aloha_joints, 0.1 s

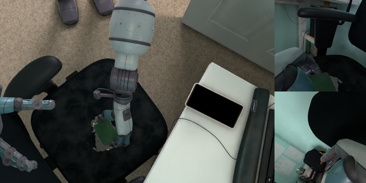R joints 21 6 0 127 32 -37 69, 671 -114 980, 55 83 -4, 83 -55 -4, 119, tips 21 -14 152, 30 130 154, 6 130 155. L joints 35 9 -27 77 10 -29 56, 719 -9 513, 18 -59 -79, -96 -29 -1, 77, tips 22 -9 153, 30 -106 154, 6 -108 155. Torso joints 448. Camera 688 114 1678, -7 2 -100, 26 96 0
[0.603, 0.164, -0.477, 1.340, 0.168, -0.503, 0.970, 0.65, 0.022, -0.009, 0.153, 0.030, -0.106, 0.154, 0.006, -0.108, 0.155, 0.359, 0.110, -0.008, 2.225, 0.558, -0.652, 1.210, 1.00, 0.021, -0.014, 0.152, 0.030, 0.130, 0.154, 0.006, 0.130, 0.155, 0.448]

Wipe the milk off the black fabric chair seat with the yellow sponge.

[0.596, 0.205, -0.481, 1.359, 0.214, -0.500, 0.961, 0.52, 0.022, -0.014, 0.153, 0.030, -0.104, 0.154, 0.006, -0.105, 0.154, 0.359, 0.109, -0.007, 2.225, 0.556, -0.653, 1.210, 1.00, 0.021, -0.014, 0.152, 0.030, 0.130, 0.154, 0.006, 0.130, 0.155, 0.448]
